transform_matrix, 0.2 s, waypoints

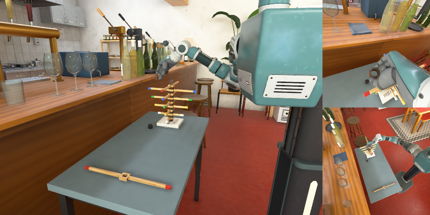R 434 -559 1065, 35 23 -91, 59 -81 2, 18, tips 15 25 124, 15 69 125, 6 45 63, -10 42 56, -22 42 51. Base. Camera 264 592 1215, 13 -95 -28, -99 -13 1
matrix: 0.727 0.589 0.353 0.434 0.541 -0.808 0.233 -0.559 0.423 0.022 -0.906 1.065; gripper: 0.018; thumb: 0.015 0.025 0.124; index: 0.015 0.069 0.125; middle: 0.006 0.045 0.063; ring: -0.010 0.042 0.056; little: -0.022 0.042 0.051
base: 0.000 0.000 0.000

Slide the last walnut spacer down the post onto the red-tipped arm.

matrix: 0.737 0.573 0.358 0.407 0.528 -0.819 0.224 -0.615 0.421 0.024 -0.907 1.082; gripper: 0.003; thumb: 0.016 0.041 0.120; index: 0.017 0.054 0.121; ring: -0.010 0.043 0.055; little: -0.021 0.041 0.051
